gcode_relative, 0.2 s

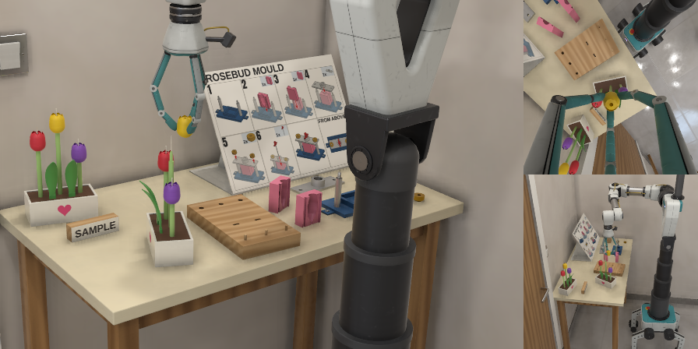R 439 81 268, 0 0 -100, -33 94 0, 25, tips 0 -18 198, 17 10 198, -17 9 198. Camera -847 1065 785, 69 -64 -36, -67 -74 4

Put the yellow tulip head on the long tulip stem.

G91 G1 X8.4 Y9.2 Z-0.7 A0.0 B-0.2 C0.8 S10.1
